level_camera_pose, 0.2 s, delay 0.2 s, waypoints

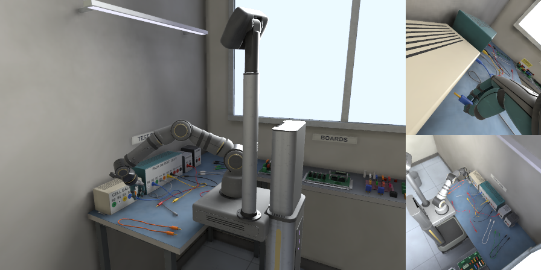R -337 573 1184, -13 99 3, 57 5 82, 7, tips 13 31 104, 18 50 106, 4 49 105. Base. Camera 625, 0 22 98, 100 2 0
R416643546487599503557505582007t500500500i500500500m500500500 B500500500

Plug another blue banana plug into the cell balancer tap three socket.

R413643548488599502557505582000t502514495i499489496m500496499
